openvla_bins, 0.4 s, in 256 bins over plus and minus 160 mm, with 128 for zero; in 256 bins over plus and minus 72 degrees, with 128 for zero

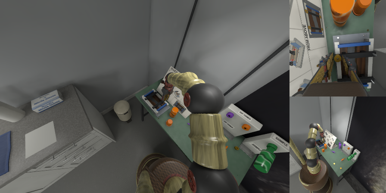R 193 19 932, 0 55 84, -83 47 -31, 34. Base. Camera 877, 0 -55 -84

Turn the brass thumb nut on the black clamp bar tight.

128 128 128 128 84 60 65 128 128 128
